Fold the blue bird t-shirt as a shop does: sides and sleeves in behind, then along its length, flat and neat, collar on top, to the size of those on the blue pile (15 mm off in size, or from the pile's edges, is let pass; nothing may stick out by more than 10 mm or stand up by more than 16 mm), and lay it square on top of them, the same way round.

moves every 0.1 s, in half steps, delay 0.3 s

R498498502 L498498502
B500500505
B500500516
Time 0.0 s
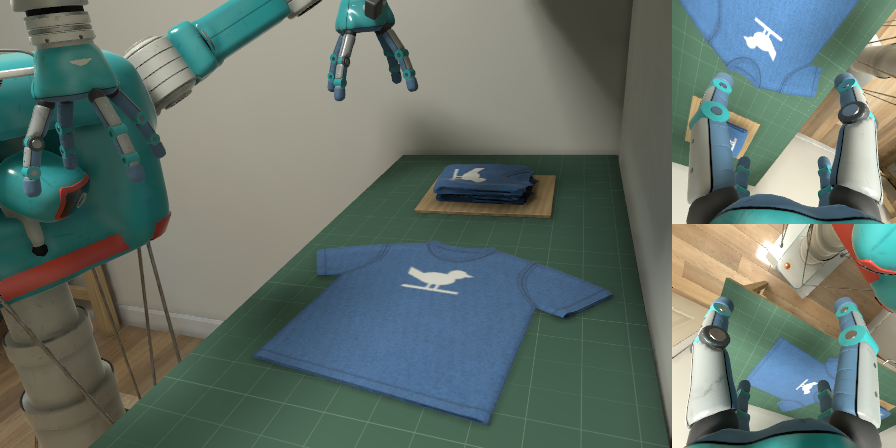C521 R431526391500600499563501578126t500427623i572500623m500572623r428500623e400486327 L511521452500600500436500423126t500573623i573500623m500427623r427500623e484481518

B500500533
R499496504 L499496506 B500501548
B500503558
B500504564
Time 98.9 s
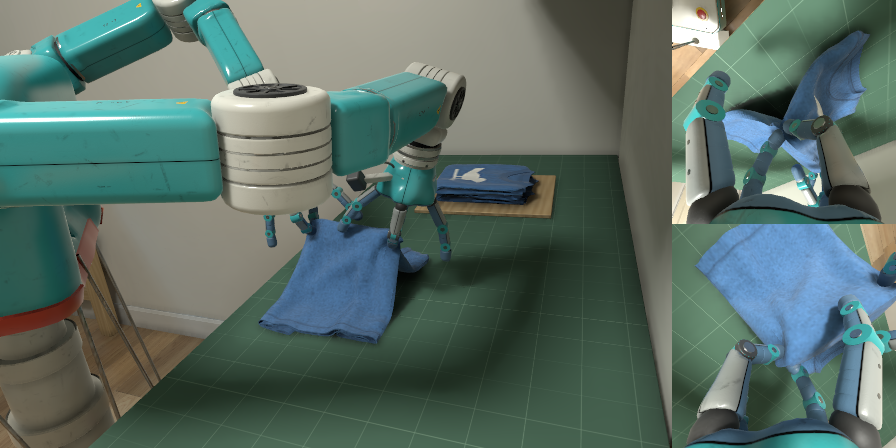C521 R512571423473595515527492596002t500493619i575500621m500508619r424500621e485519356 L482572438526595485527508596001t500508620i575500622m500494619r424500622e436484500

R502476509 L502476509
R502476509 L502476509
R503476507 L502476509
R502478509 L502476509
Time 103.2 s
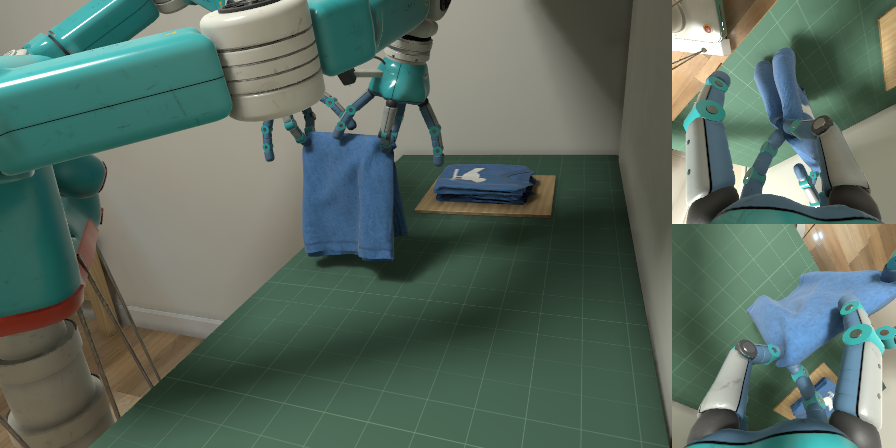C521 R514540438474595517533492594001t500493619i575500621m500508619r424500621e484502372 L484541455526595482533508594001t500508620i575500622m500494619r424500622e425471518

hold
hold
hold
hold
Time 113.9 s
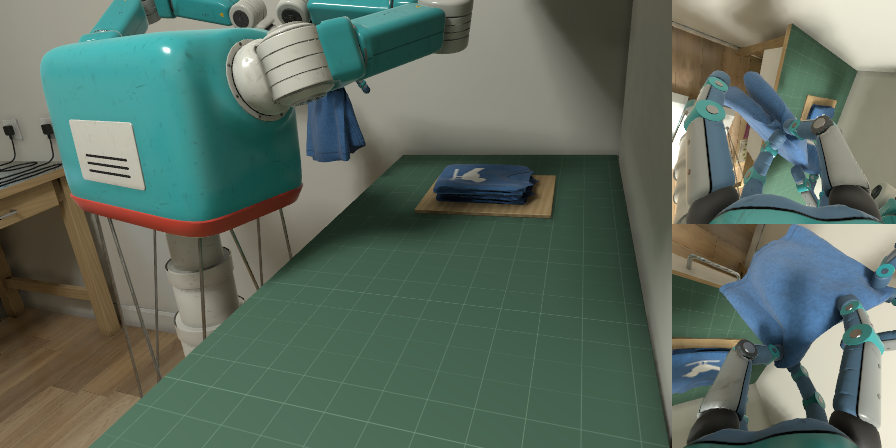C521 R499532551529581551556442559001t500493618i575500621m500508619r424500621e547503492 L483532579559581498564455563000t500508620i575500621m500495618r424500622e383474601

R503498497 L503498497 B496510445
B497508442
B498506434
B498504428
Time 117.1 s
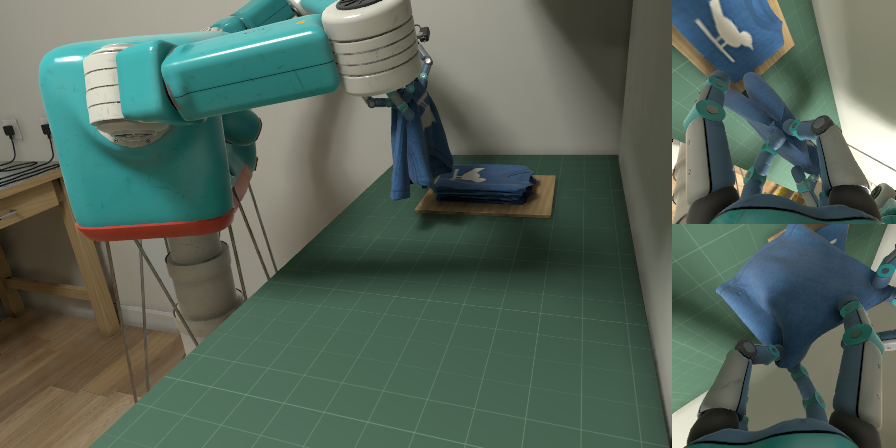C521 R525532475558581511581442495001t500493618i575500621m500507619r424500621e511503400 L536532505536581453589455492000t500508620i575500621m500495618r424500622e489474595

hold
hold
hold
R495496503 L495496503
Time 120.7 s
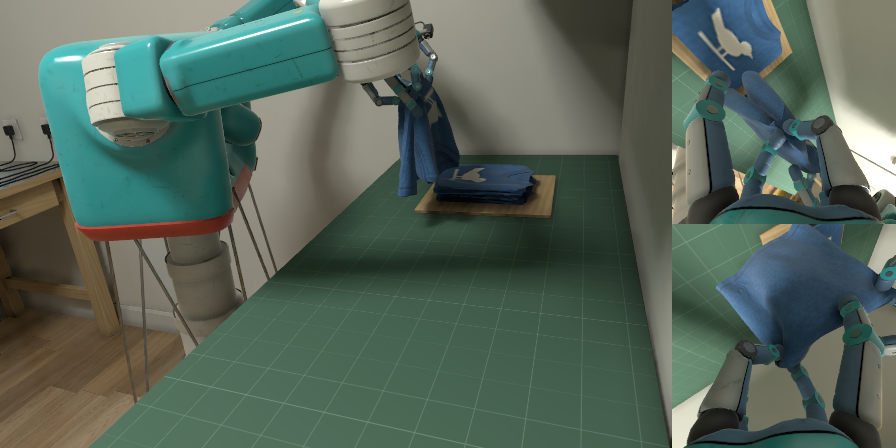C521 R528531477560579510580440496001t500493618i575500621m500507619r424500621e509500400 L539531507538580453588454493000t500508620i575500621m500495618r424500622e488474596

R530492519499502496500e503498521 L532492520
R535490518499500496500 L537490519499500496500
R535492516499500494500 L537492517499500494500
R535494516497500493500 L537494517499500496500
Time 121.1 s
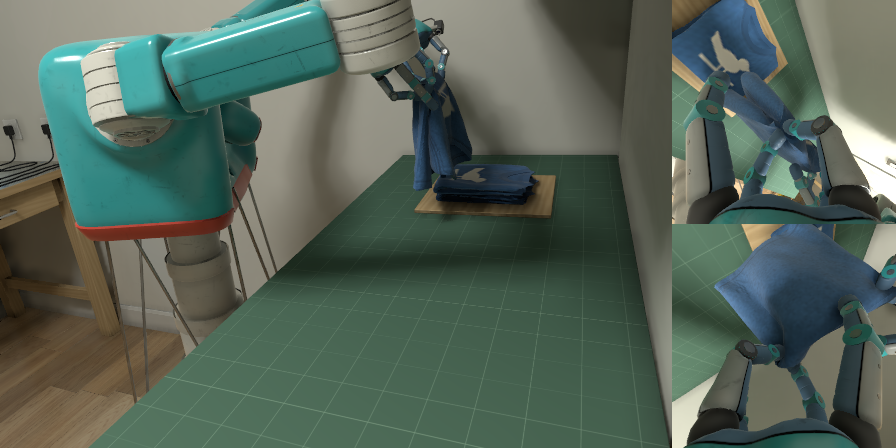C521 R535530481562578509578438496001t500493618i575500621m500507619r424500621e510498404 L546530511540578451587451493000t500508620i575500621m500495618r424500622e488476599

R539494517 L539492517497500495500
R540496515499500496500 L539496517497502495500
R540494513499502494500 L540496515499502496500
R540496513497502495500 L542496514499500496500
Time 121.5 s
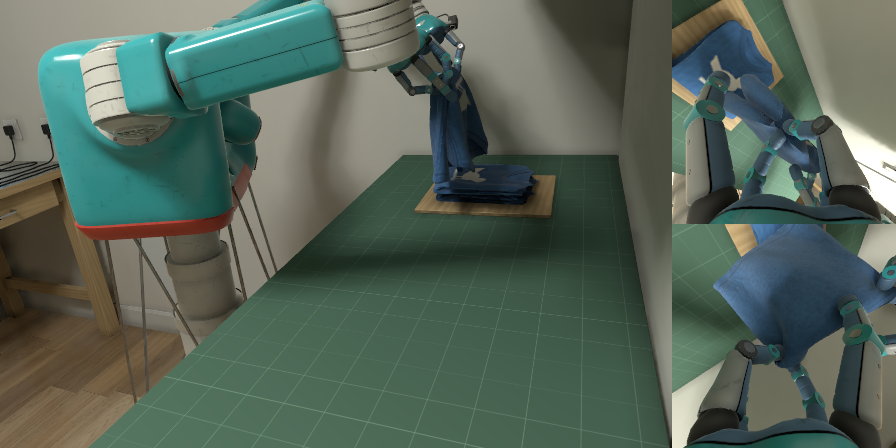C521 R544529485565575508576435497001t500493618i575500621m500507619r424500621e511498408 L555528515543576451585448494000t500508620i575500621m500495618r424500622e489479599

R541496511497500495500 L542496512499500496500
R541498509499500496500 L541498509499500496500
R541500507499502496500e502512517 L541498507499502496500
R542500505 L541500507499502496500
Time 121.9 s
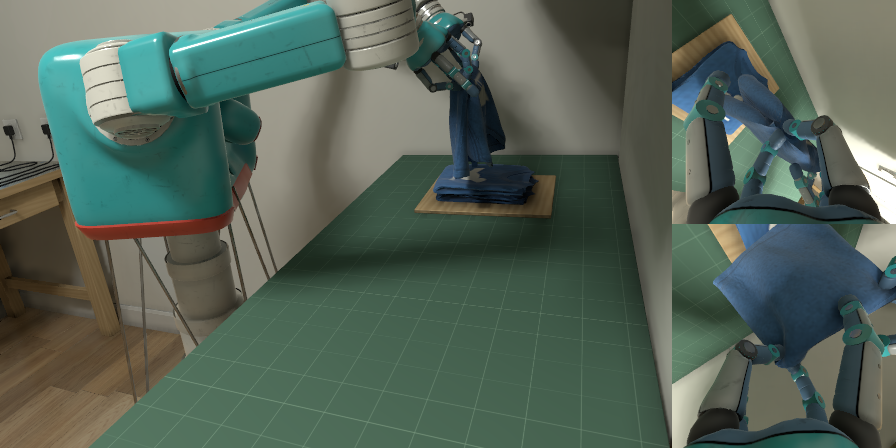C521 R553529488567574506574433497001t500493618i575500621m500507619r424500621e511498412 L565528518545574449583445494000t500508620i575500621m500495618r424500622e491482599

R540500505499500496500 L541502507499500496500
R540500503 L540498503
R539502501 L539500501498500498500
R537504500498500498500 L539502501
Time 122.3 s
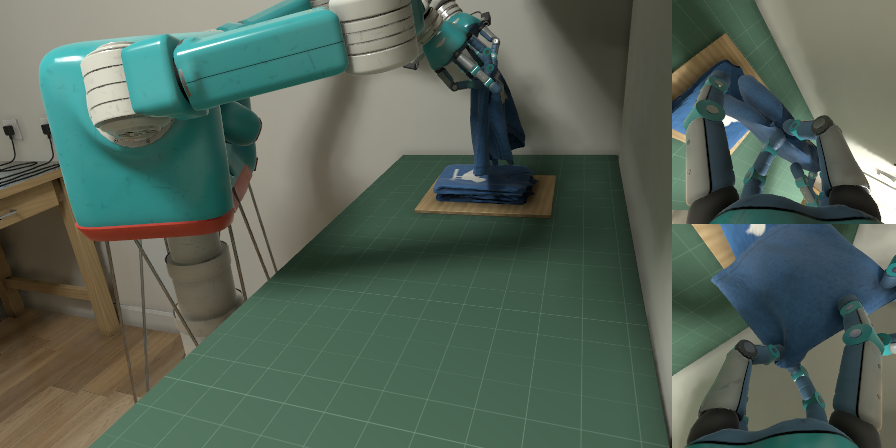C521 R562529489569572505572431497001t500493618i575500621m500507619r424500621e512500416 L574529520546572448582443493000t500508620i575500621m500495618r424500622e495487596

R537504500 L539504501498502498500
R535504498500502498500 L537504498
R534504495500502498500 L533504497501500496500
R532504495 L532504495
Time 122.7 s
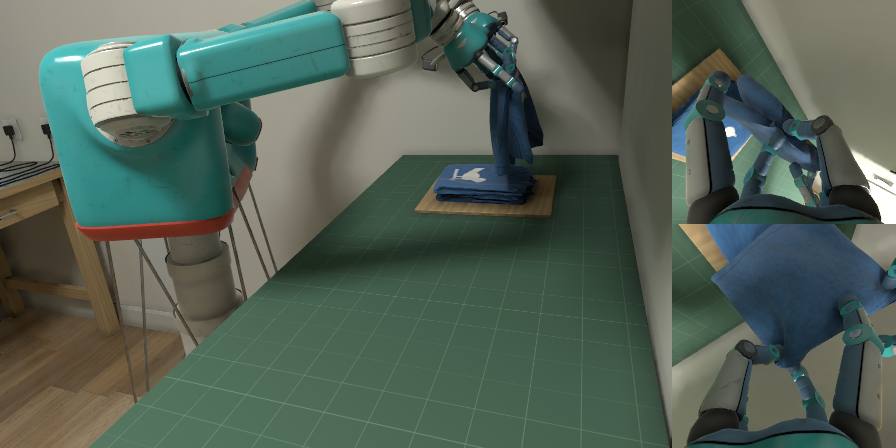C521 R572530490571571505571429498001t500493618i575500621m500507619r424500621e512501419 L584530520547571447581442494000t500508620i575500621m500495618r424500622e499491591

R528504494498500498500 L530502495
R526506496 L528502496
R524506495 L526502496
R522504495 L524502495498500498500
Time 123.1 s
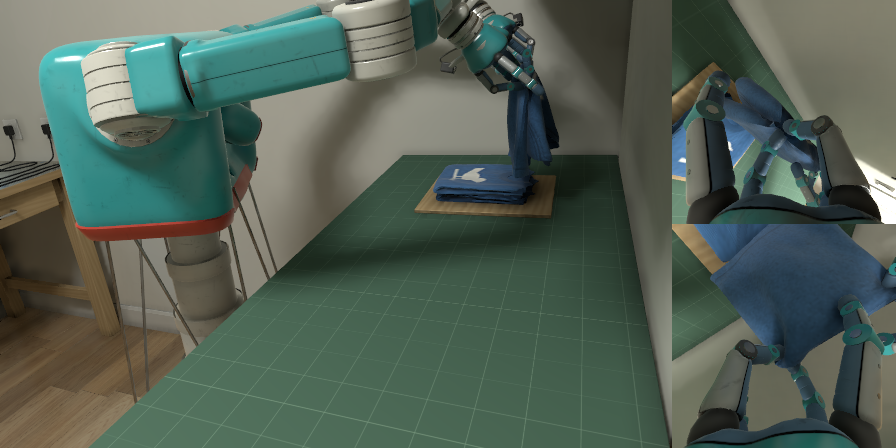C521 R580532489571570504570429498001t500493618i575500621m500507619r424500621e512503421 L592532520548570447580440494000t500508620i575500621m500495618r424500622e503495584

R518502494500502498500 L518502494
R509500498 L509500498
L502498500
R498496500
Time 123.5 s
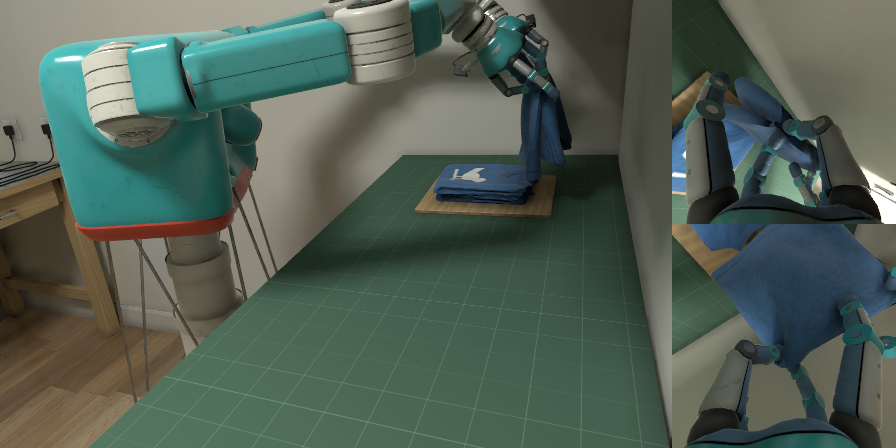C521 R586534488572570504570428498001t500493618i575500621m500507619r424500621e512504423 L598533519549569447580440494000t500508620i575500621m500495618r424500622e506498577

L498496500500502500500
hold
hold
hold
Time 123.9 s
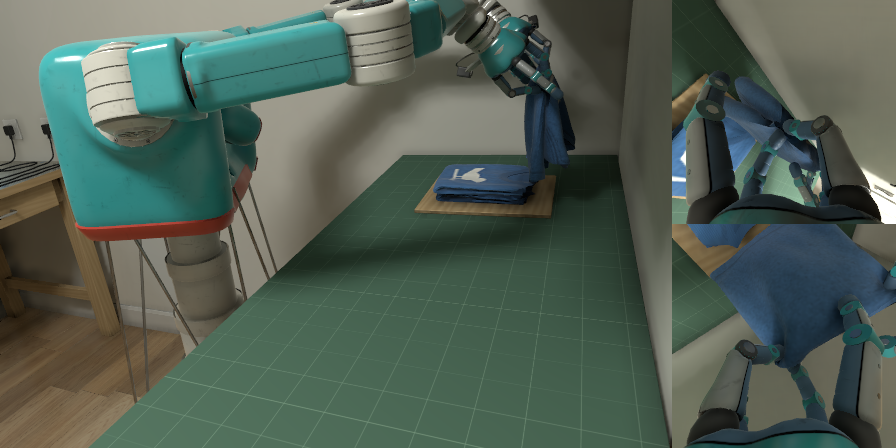C521 R587534488572569504569428497001t500493618i575500621m500507619r424500621e512505424 L599533518549569447580440494000t500508620i575500621m500495618r424500622e507499575

hold
hold
hold
hold
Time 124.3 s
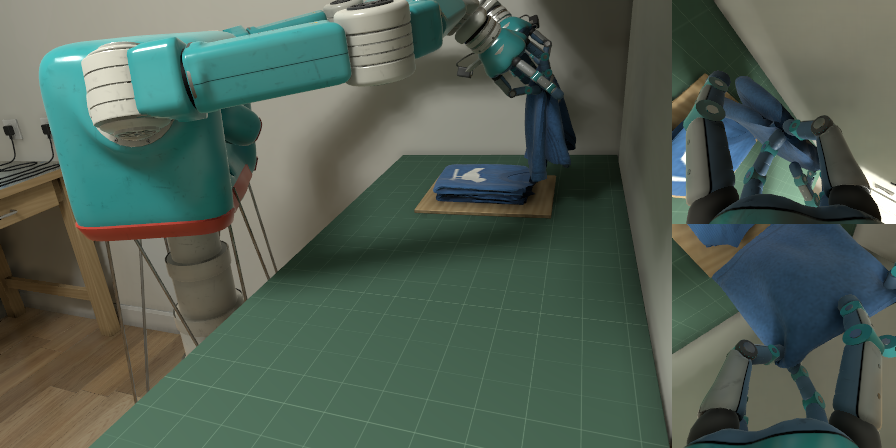C521 R587534488572569504569428497001t500493618i575500621m500507619r424500621e512505424 L599533518548569446580440494000t500508620i575500621m500495618r424500622e507499575

hold
hold
hold
hold
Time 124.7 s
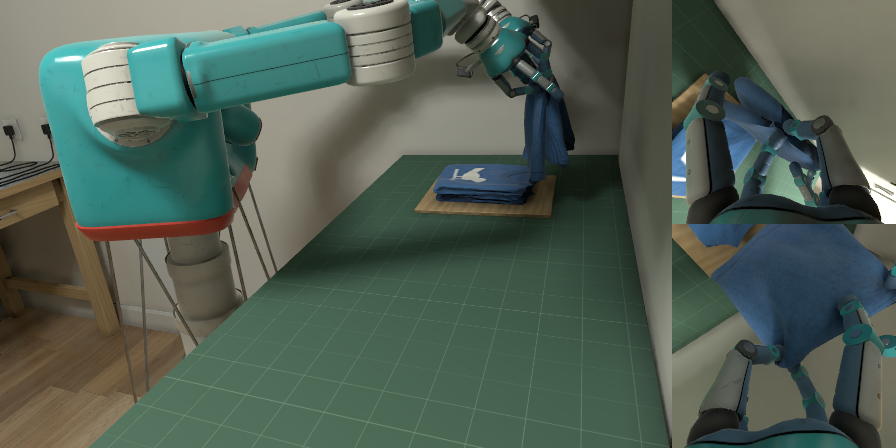C521 R587534488572569504569428497001t500493618i575500621m500507619r424500621e512505424 L599533518548569446580440494000t500508620i575500621m500495618r424500622e507499575

hold
hold
hold
hold
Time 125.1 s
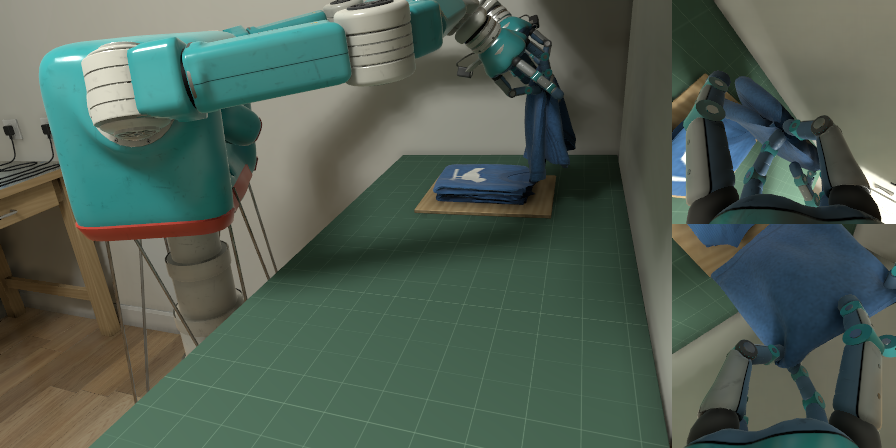C521 R587534488572569504569428497001t500493618i575500621m500507619r424500621e512505424 L599533518548569446580440494000t500508620i575500621m500495618r424500622e507499575

hold
hold
hold
R495500503 L494502501
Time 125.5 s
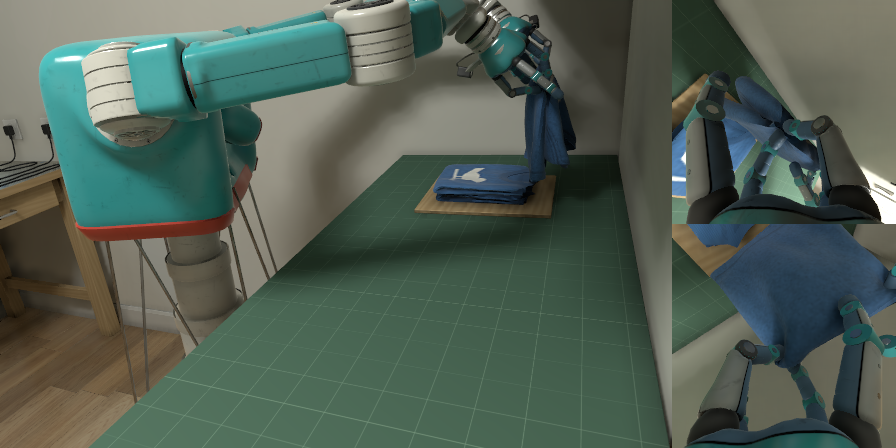C521 R587534488572569504569428497001t500493618i575500621m500507619r424500621e512505424 L599533518548569446580440494000t500508620i575500621m500495618r424500622e507499575

R491504504500498502500 L489506502
R487508505 L488508506
R487508505 L488508506
R486508507 L486510507
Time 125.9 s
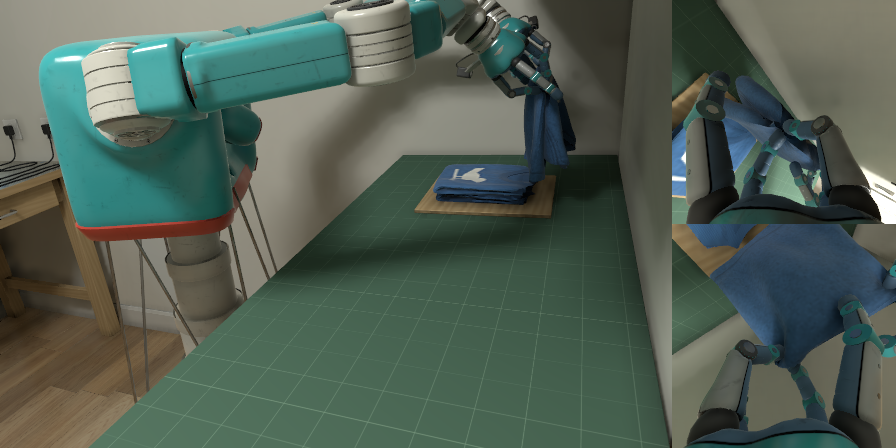C521 R586534488572569504569428497001t500493618i575500621m500507619r424500621e512505424 L599534518548569446580440494000t500508620i575500621m500495618r424500622e506499576

R484508509 L484510507
R482510508 L482510508
R482510506e500500498 L482510506
R482512506 L482510508
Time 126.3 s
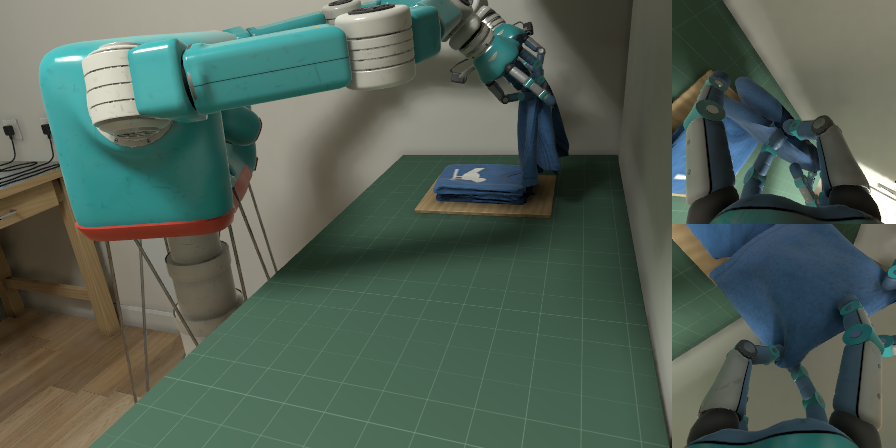C521 R584537490571570504570429498001t500493618i575500621m500507619r424500621e512506424 L596537520548569446580440494000t500508620i575500621m500495618r424500622e505500580

R482510508 L480512508502500502500
R479510510 L480510508
R480510508 L480510508500500500500
R480510508 L482510508
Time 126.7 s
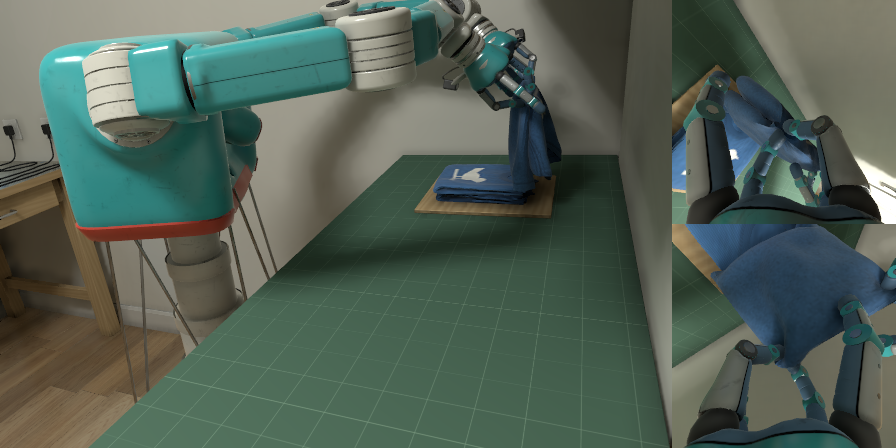C521 R580540491571570504570429498001t500493618i575500621m500507619r424500621e512507423 L593540521548570447580440494000t500508620i575500621m500495618r424500622e504500585

R480510508 L482510508e490494518
R482508506 L482508508
R484506507 L482506506
R484506507 L484508507
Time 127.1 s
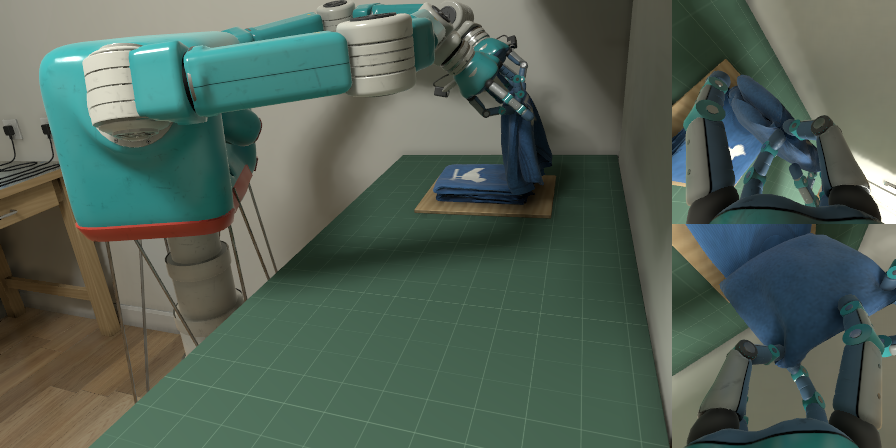C521 R576543493571570504570429498001t500493618i575500621m500507619r424500621e512508423 L589543523548570447580440493000t500508620i575500621m500495618r424500622e502500589

R485508505 L485508505
R487506503502500500500 L487506503500498502500
R489504504 L489504504
R493500503 L493500503
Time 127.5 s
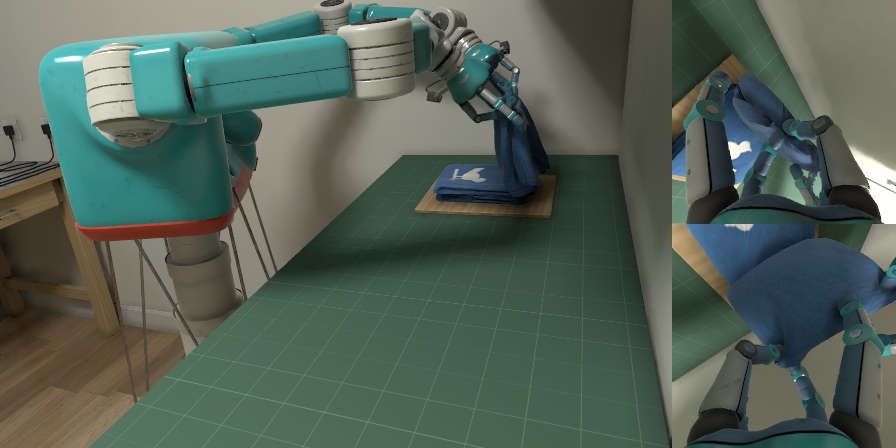C521 R573545495571570504570429498001t500493618i575500621m500507619r424500621e512510424 L585545525548570447580440493000t500508620i575500621m500495618r424500622e500499593

hold
hold
hold
hold
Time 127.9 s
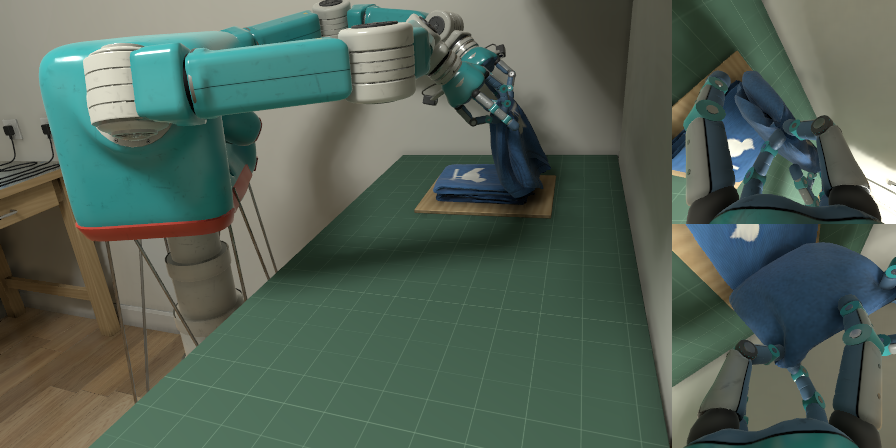C521 R572547495571570504570429498001t500493618i575500621m500507619r424500621e512511424 L584546525548570447581441494000t500508620i575500621m500495618r424500622e499499594

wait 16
R495500503 L493500503502502498500
R491504504 L490504506
R487508505500500502500 L488506508
R484508507 L486506507
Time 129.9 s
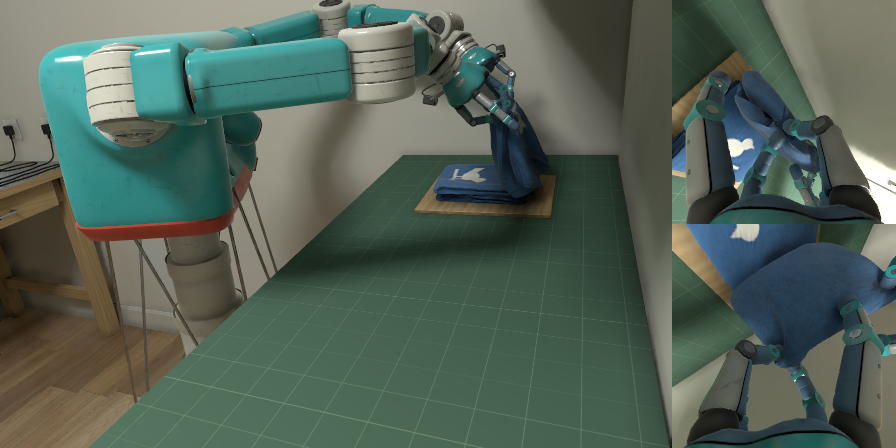C521 R572547495571570504570429498001t500493618i575500621m500507619r424500621e512511424 L584546525548570447581441494000t500508620i575500621m500495618r424500622e499499594

R484508507 L482508506500500502500
R482508506 L482510506
R482510508502498500500 L482510506
R482512508 L482510508
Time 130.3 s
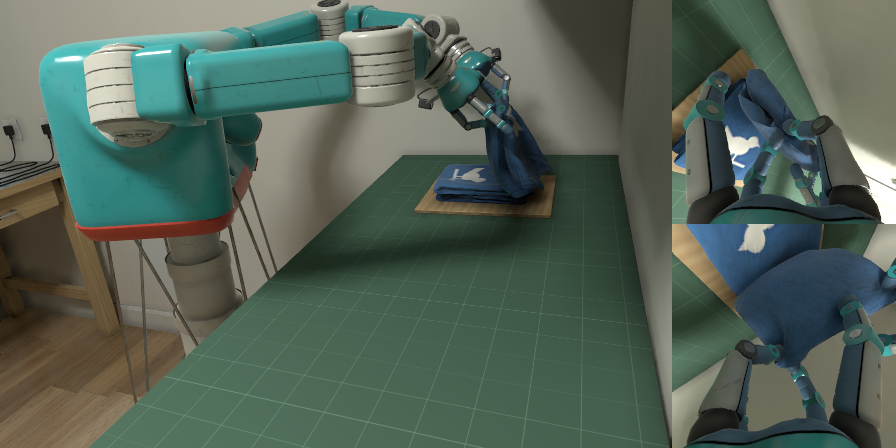C521 R569549496570571504571430498001t500493618i575500621m500507619r424500621e512512424 L581548527547571447580441493000t500508620i575500621m500495618r424500622e498499596

R480512508500500502500 L480512508502500502500
R478512507 L477514509
R478512507502500502500 L477512509
R480514508e500504502 L478512507500498502500
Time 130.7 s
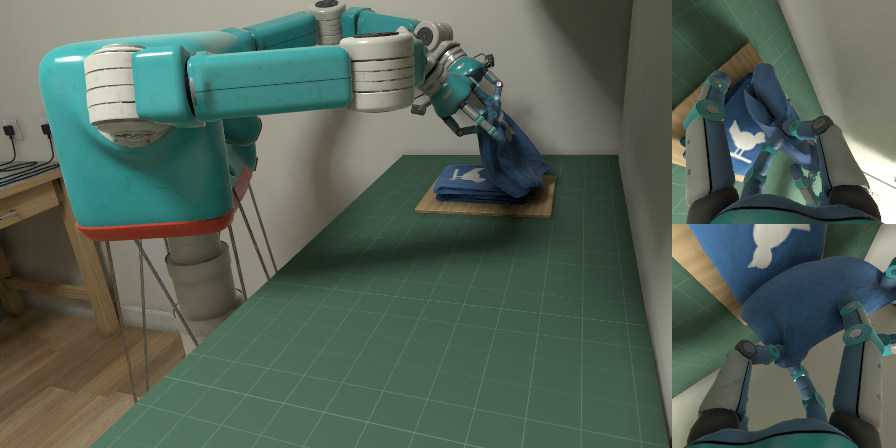C521 R566552498570571505571430498001t500493618i575500621m500507619r424500621e512514424 L578551528547571447581441493000t500508620i575500621m500495618r424500622e496499599

R480514508502500502500 L480514508502498502500
R480512508 L480514508502500502500
R478514507502500502500 L480514508
R480514508 L480514508502500502500
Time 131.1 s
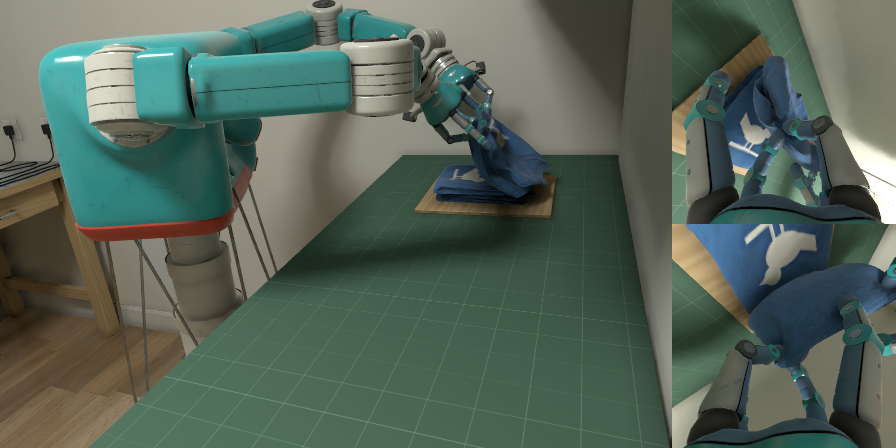C521 R561556500569572505572431498001t500493618i575500621m500507619r424500621e512515425 L573555530546572448582443493000t500508620i575500621m500495618r424500622e494499602

R482514508502500502500 L480514508
R482512506 L482512506502500502500
R483512504500500502500 L484512507
R485512505502500502500 L484512507502500502500
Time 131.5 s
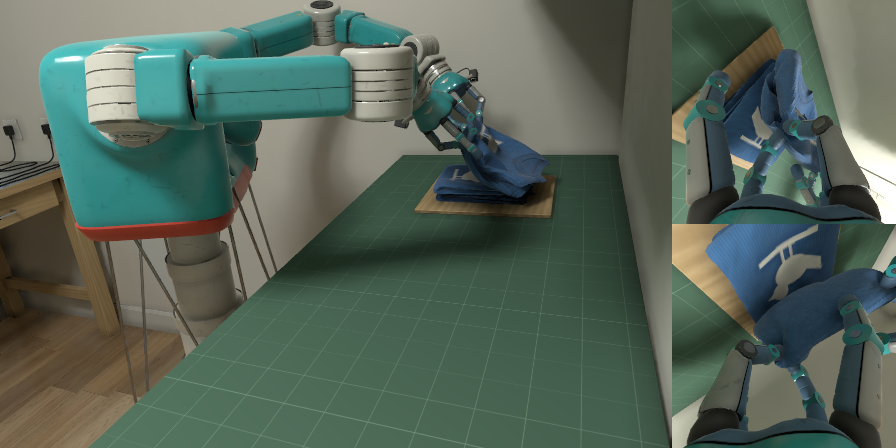C521 R557559501568573506574432497001t500493618i575500621m500507619r424500621e512517426 L569559532545574449583445493000t500508620i575500621m500495618r424500622e492499604

R484510507 L485512505
R484508507502498502500 L487510505500500502500
R487508505 L487508503
R491506504 L489504502
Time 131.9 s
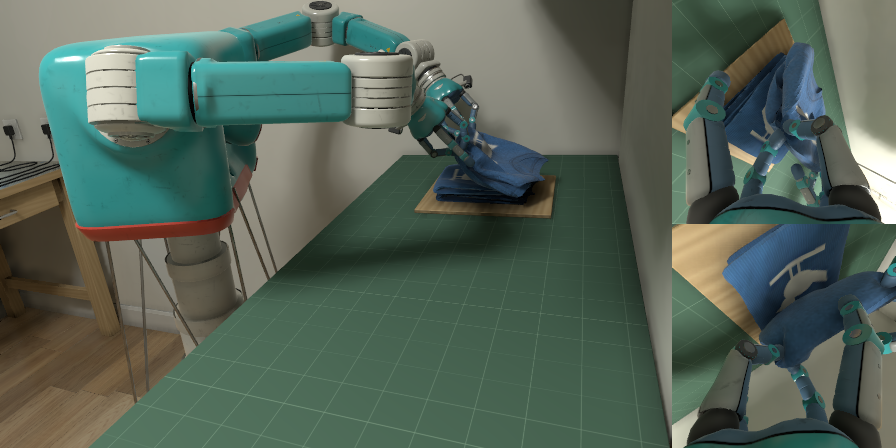C521 R554563503566575507575434497001t500493618i575500621m500507619r424500621e511520427 L566562533544575450584446492000t500508620i575500621m500495618r424500622e491499606

R494502501 L493502503502500500500
hold
L498496500
hold
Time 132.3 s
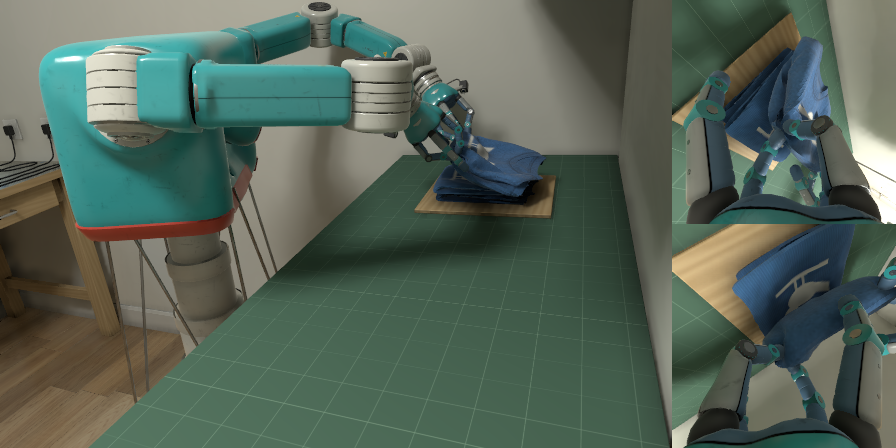C521 R551565504565575508576435497001t500493618i575500621m500507619r424500621e511521428 L563565534543575450584447493000t500508620i575500621m500495618r424500622e490500607

hold
hold
hold
hold
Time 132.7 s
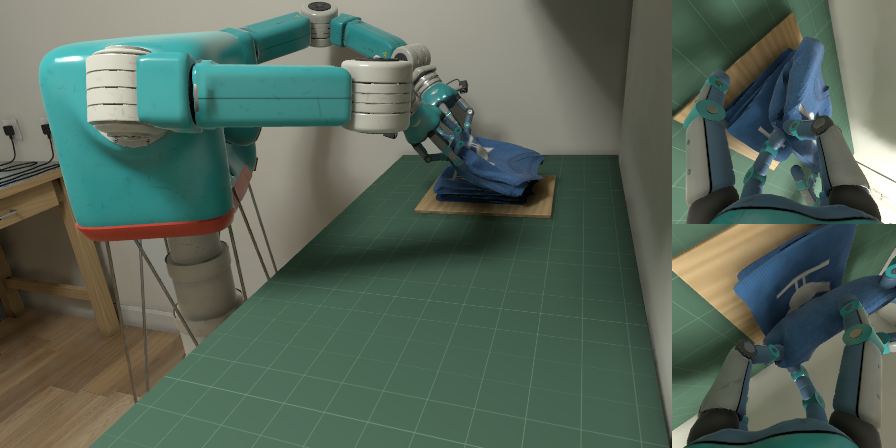C521 R551565504565575507576435497001t500493618i575500621m500507619r424500621e511521428 L563565534543575450584447492000t500508620i575500621m500495618r424500622e490500607

hold
hold
hold
hold
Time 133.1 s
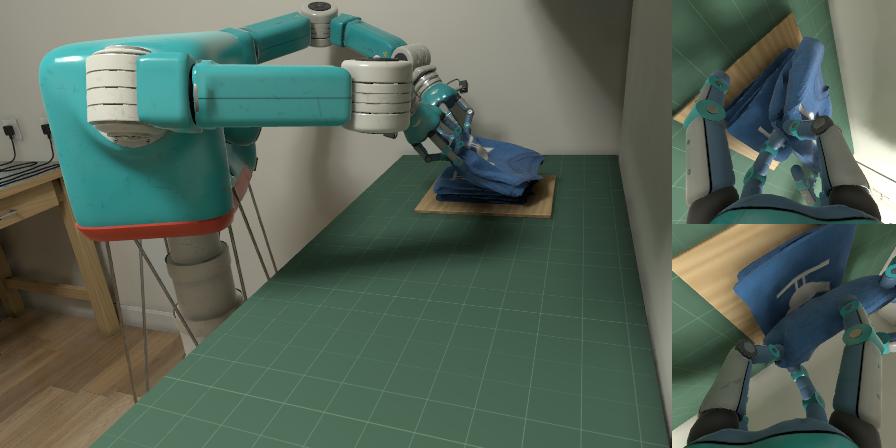C521 R551565504566575507576435497001t500493618i575500621m500507619r424500621e511521428 L563565534543575450584447492000t500508620i575500621m500495618r424500622e490500607

hold
hold
hold
hold
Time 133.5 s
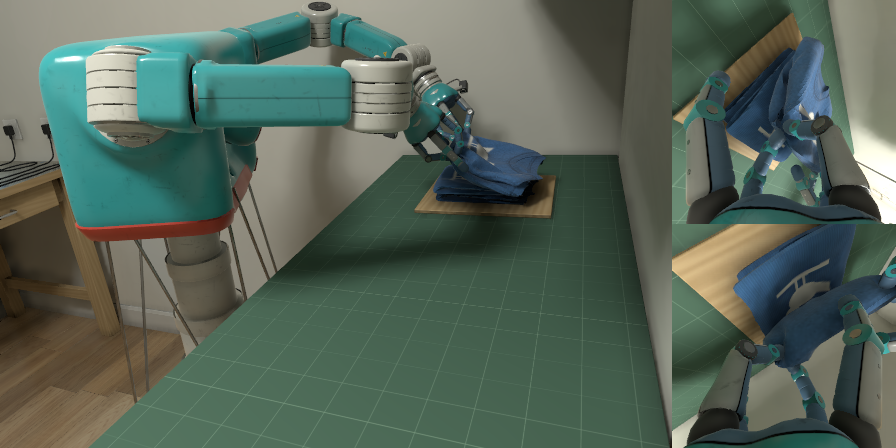C521 R551565504566575507575434497001t500493618i575500621m500507619r424500621e511521428 L563565534543575450584447492000t500508620i575500621m500495618r424500622e490500607

hold
hold
hold
hold
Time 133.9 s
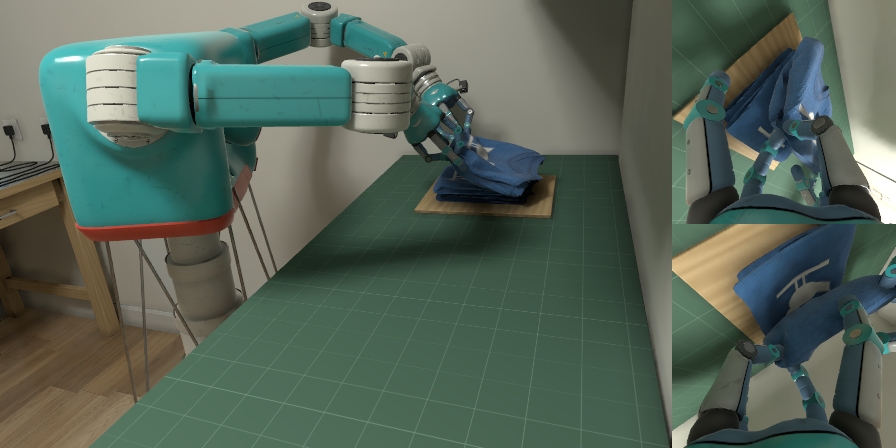C521 R551565504566575507575434497001t500493618i575500621m500507619r424500621e511521428 L563565534543575450584447492000t500508620i575500621m500495618r424500622e490500607

hold
hold
hold
hold
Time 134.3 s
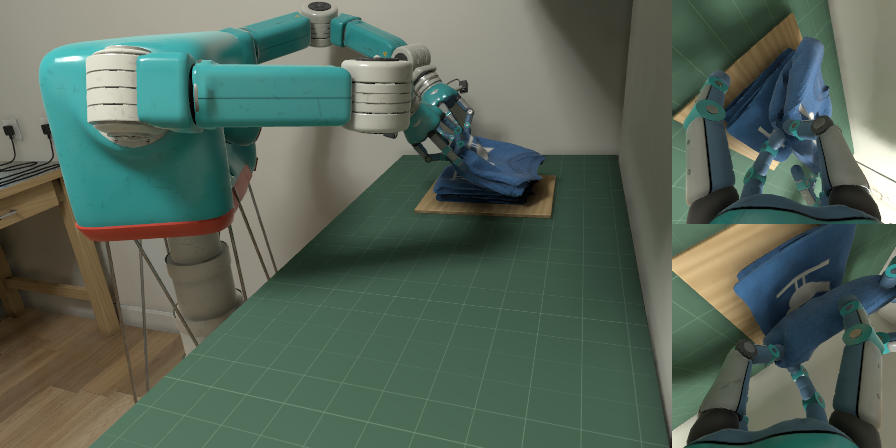C521 R551565504566575507575434497001t500493618i575500621m500507619r424500621e511521428 L563565534543575450584447492000t500508620i575500621m500495618r424500622e490500607

hold
hold
hold
hold
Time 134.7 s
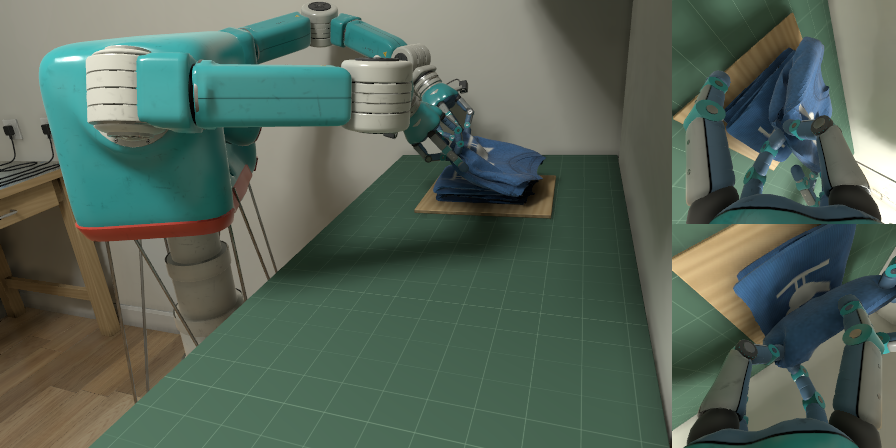C521 R551565504566575507576434497001t500493618i575500621m500507619r424500621e511521428 L563565534543575450584447492000t500508620i575500621m500495618r424500622e490500607

hold
hold
hold
hold
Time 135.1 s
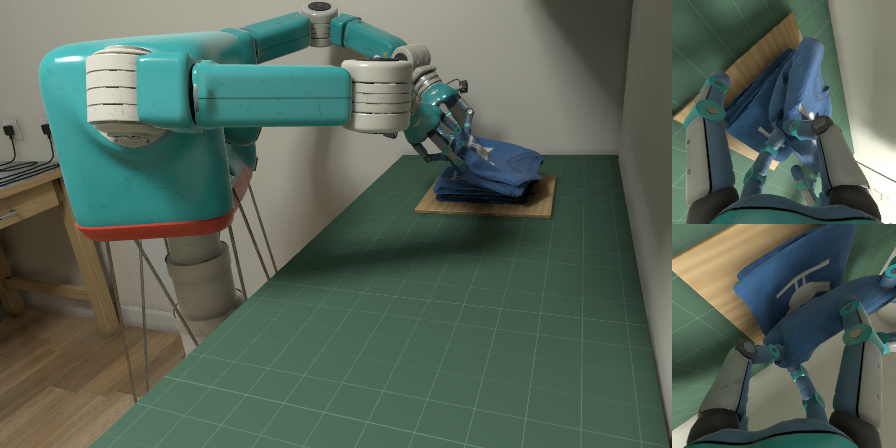C521 R551565504566575507576434497001t500493618i575500621m500507619r424500621e511521428 L563565534543575450584447492000t500508620i575500621m500495618r424500622e490500607

hold
hold
hold
hold
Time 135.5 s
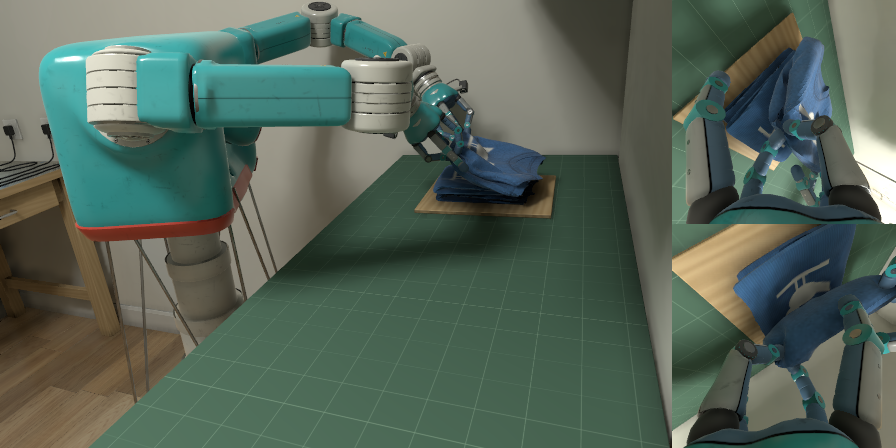C521 R551565504566575507576434497001t500493618i575500621m500507619r424500621e511521428 L563565534543575450584447492000t500508620i575500621m500495618r424500622e490500607

hold
hold
hold
hold
